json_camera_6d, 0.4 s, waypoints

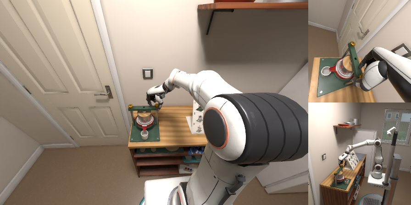R 3 28 767, 1 75 66, -79 -40 46, 24, tips 24 36 176, 22 100 178, 9 62 105, -14 57 94, -30 55 85. Base. Camera 774, 0 -76 -65
{"arm": {"position": [0.003, 0.028, 0.767], "rotation": [-0.613, 0.526, -0.590, -0.790, -0.401, 0.464], "gripper": 0.024, "thumb": [0.024, 0.036, 0.176], "index": [0.022, 0.100, 0.178], "middle": [0.009, 0.062, 0.105], "ring": [-0.014, 0.057, 0.094], "little": [-0.030, 0.055, 0.085]}, "base": [0.000, 0.000, 0.000]}

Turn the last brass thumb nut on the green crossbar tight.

{"arm": {"position": [0.047, 0.017, 0.780], "rotation": [-0.613, 0.520, -0.594, -0.790, -0.398, 0.466], "gripper": 0.027, "thumb": [0.021, 0.033, 0.176], "index": [0.021, 0.100, 0.178], "middle": [0.009, 0.062, 0.105], "ring": [-0.014, 0.057, 0.094], "little": [-0.030, 0.055, 0.085]}, "base": [0.000, 0.000, 0.000]}
